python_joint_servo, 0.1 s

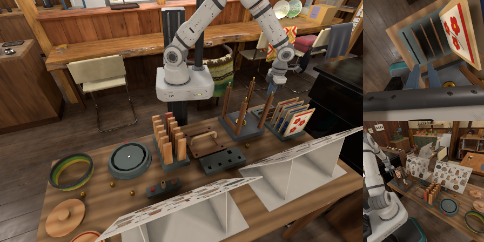R joints -67 34 104 0 42 -19, 270 489 152, 0 0 -100, 100 -8 0, 16. Torso joints 544. Base. Camera 1044 -35 693, -74 4 -67, 7 100 -2
arm.servo_j([-1.164, 0.596, 1.809, 0.002, 0.736, -0.327])
arm.gripper.move(0.016)
torso.move(0.544)
base.move(0.000, 0.000, 0.000)

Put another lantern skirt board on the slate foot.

arm.servo_j([-1.180, 0.716, 1.796, 0.000, 0.622, -0.559])
